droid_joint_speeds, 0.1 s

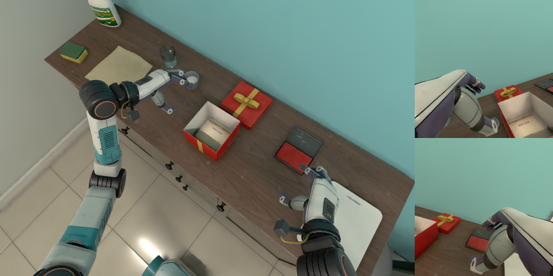R joints 92 49 -63 123 53 -70 84, 582 -62 984, 24 49 -84, 97 -6 24, 70, tips 15 5 122, 21 90 123, 4 90 123, -13 90 119, -28 91 104. L joints 50 32 15 112 52 -93 20, 601 320 984, 37 -42 -83, -93 -8 -37, 70, tips 15 -5 122, 21 -90 123, 4 -90 123, -13 -90 119, -28 -91 104. Torso joints 230. Camera 376 10 1552, 27 27 -92, 62 -78 -5

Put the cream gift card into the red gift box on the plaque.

done
